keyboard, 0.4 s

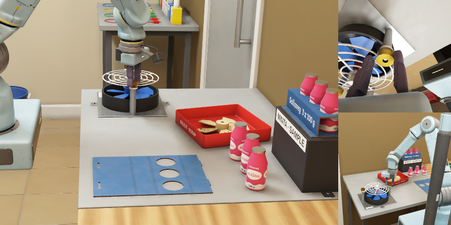R -90 464 1529, 0 100 0, -38 0 -92, 35. Base. Camera 572, 1 34 94, 100 -4 0

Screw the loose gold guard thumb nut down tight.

> w1 e6 x13
